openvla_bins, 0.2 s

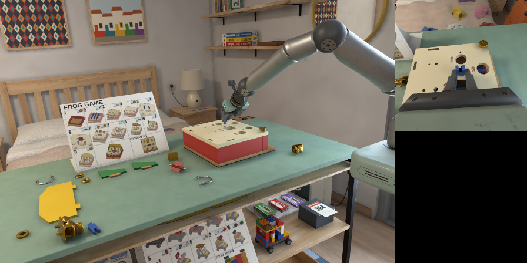R 129 -62 1390, -31 52 80, 87 -20 46, 19. Base. Camera 502, -7 -95 -29

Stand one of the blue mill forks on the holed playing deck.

128 131 129 127 128 128 20 128 128 128
